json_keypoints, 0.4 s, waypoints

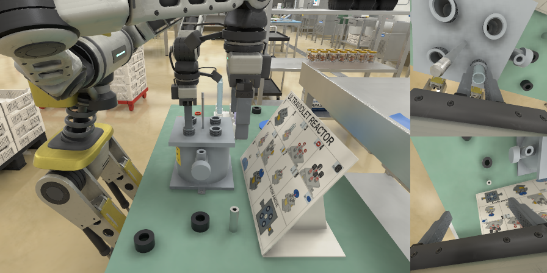R 420 -309 332, 0 0 -100, 0 100 0, 110. L 303 -44 201, 0 0 -100, 9 -100 0, 22. Base. Camera 370 -763 523, -2 89 -45, 100 3 1
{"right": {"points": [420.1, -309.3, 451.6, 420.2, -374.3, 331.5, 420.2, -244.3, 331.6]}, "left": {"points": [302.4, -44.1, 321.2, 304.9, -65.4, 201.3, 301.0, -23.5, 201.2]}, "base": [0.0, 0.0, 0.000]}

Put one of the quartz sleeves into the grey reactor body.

{"right": {"points": [420.9, -309.9, 452.4, 420.9, -374.8, 332.3, 420.9, -244.8, 332.4]}, "left": {"points": [302.6, -45.2, 319.2, 305.9, -75.3, 199.1, 300.1, -13.6, 199.4]}, "base": [0.1, 0.0, 0.000]}
